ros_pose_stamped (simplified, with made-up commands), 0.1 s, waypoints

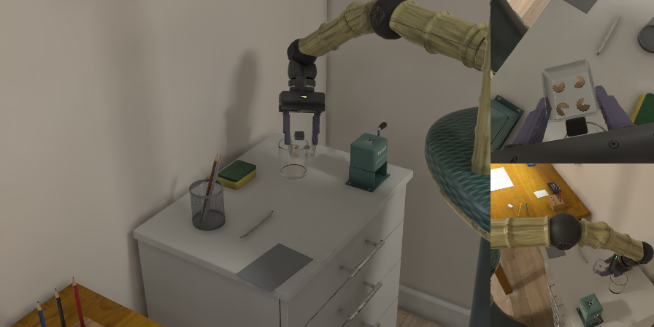R 526 345 138, -53 14 -84, 7 99 12, 61. Camera -1084 703 986, 87 -11 -48, -16 -99 -5
pose: {position: {x: 0.5261, y: 0.3450, z: 0.1377}, orientation: {x: -0.018, y: -0.958, z: -0.070, w: 0.278}}
gripper: {position: 0.0608}

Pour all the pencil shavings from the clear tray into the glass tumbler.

pose: {position: {x: 0.5608, y: 0.3408, z: 0.1473}, orientation: {x: -0.099, y: -0.962, z: -0.132, w: 0.218}}
gripper: {position: 0.0589}
